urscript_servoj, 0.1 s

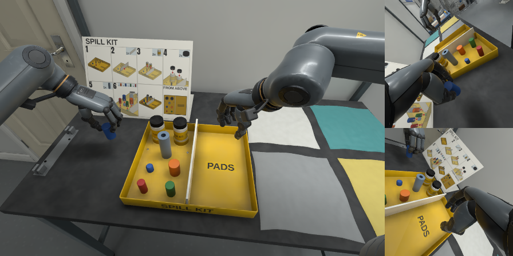R joints 94 106 -84 134 -93 53 -143, 438 -184 176, 0 0 -100, 96 29 0, 37, tips 17 20 124, 26 74 125, 6 73 124, -15 73 121. L joints 51 55 -33 94 105 -88 -54, 569 165 117, 0 -1 -100, 14 99 -1, 23, tips 16 -27 123, 25 -66 125, 6 -67 124, -14 -62 121. Torso joints 612. Base. Head -11 46. Camera 129 -16 519, 68 -14 -72, -20 -98 0
servoj([1.6342, 1.8504, -1.4731, 2.3340, -1.6203, 0.9207, -2.4974]) # right
rq_move(158) # right
set_thumb([0.017, 0.020, 0.124]) # right
set_index([0.026, 0.074, 0.125]) # right
set_middle([0.006, 0.073, 0.124]) # right
set_ring([-0.015, 0.073, 0.121]) # right
servoj([0.8985, 0.9544, -0.5704, 1.6425, 1.8290, -1.5357, -0.9449]) # left
rq_move(195) # left
set_thumb([0.016, -0.027, 0.123]) # left
set_index([0.025, -0.066, 0.125]) # left
set_middle([0.006, -0.067, 0.124]) # left
set_ring([-0.014, -0.062, 0.121]) # left
set_torso([0.612])
set_base([0.000, 0.000, 0.0000])
set_head([-0.2007, 0.7981])

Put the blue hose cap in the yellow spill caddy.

servoj([1.6344, 1.8507, -1.4730, 2.3349, -1.6212, 0.9209, -2.4964]) # right
servoj([0.8784, 0.9700, -0.5538, 1.7035, 1.8756, -1.5895, -1.0036]) # left
rq_move(235) # left
set_thumb([0.017, -0.035, 0.121]) # left
set_index([0.025, -0.061, 0.123]) # left
set_middle([0.006, -0.064, 0.123]) # left
set_base([0.000, 0.000, -0.0001])
